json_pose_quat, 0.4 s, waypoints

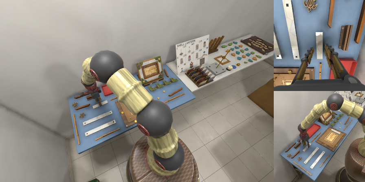R 623 166 50, 0 0 -100, 100 -4 0, 44. Base. Camera 42 156 899, 50 -30 -81, -52 -86 0
{"arm": {"position": [0.623, 0.166, 0.050], "rotation": [0.000, 0.720, 0.694, 0.001], "gripper": 0.044}, "base": [0.000, 0.000, 0.000]}

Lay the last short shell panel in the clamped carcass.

{"arm": {"position": [0.624, 0.165, 0.023], "rotation": [0.000, 0.729, 0.685, 0.000]}}
